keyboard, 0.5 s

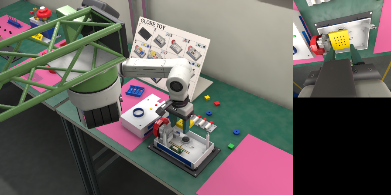R 50 947 954, 0 100 0, 75 0 -67, 49. Base. Camera 1068, -5 64 77, 100 8 0

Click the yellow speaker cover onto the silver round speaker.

> d1 f67 s1 x5
